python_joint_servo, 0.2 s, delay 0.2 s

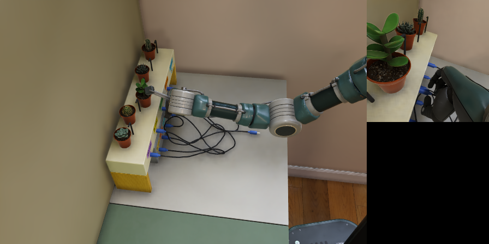R joints 36 12 6 70 -34 -94 102, 624 -424 134, 34 -13 -93, -37 -93 0, 9, tips 15 30 105, 18 65 107, 7 44 68, -10 41 59, -21 39 54. Torso joints 791. Base. Camera 633 420 1134, -4 -61 -79, -99 14 -5
arm.servo_j([0.636, 0.211, 0.099, 1.218, -0.591, -1.634, 1.772])
arm.gripper.move(0.009)
arm.move_thumb(0.015, 0.030, 0.105)
arm.move_index(0.018, 0.065, 0.107)
arm.move_middle(0.007, 0.044, 0.068)
arm.move_ring(-0.010, 0.041, 0.059)
arm.move_little(-0.021, 0.039, 0.054)
torso.move(0.791)
base.move(0.000, 0.000, 0.000)

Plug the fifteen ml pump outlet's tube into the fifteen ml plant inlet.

arm.servo_j([0.344, 0.303, 0.143, 1.658, -0.325, -1.567, 1.430])
arm.gripper.move(0.013)
arm.move_thumb(0.017, 0.027, 0.106)
arm.move_index(0.017, 0.067, 0.107)
arm.move_middle(0.007, 0.044, 0.073)
arm.move_ring(-0.010, 0.040, 0.064)
arm.move_little(-0.021, 0.039, 0.058)
base.move(0.000, 0.000, -0.001)
